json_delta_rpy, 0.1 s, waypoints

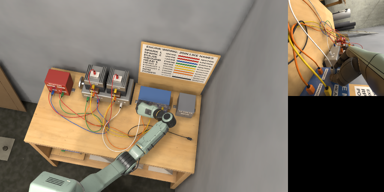R 760 -112 107, 65 28 -71, -24 96 16, 11, tips 21 33 148, 21 76 150, 8 51 86, -13 49 78. Base. Camera 36 -247 1746, 43 8 -90, 30 -95 6

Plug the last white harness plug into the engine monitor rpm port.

{"arm": {"position": {"x": -17.7, "y": -5.5, "z": 9.1}, "rotation": {"roll": -0.2, "pitch": 0.0, "yaw": 0.5}, "grip": 0.12, "thumb": {"thumb_x": -6.5, "thumb_y": -3.1, "thumb_z": 0.7}, "index": {"index_x": 0.0, "index_y": -0.4, "index_z": 0.0}, "middle": {"middle_x": -1.0, "middle_y": 1.0, "middle_z": 2.0}, "ring": {"ring_x": 0.0, "ring_y": -0.5, "ring_z": 1.6}}, "base": {"forward": 0.2, "left": 0.0, "turn_left": 0.0}}
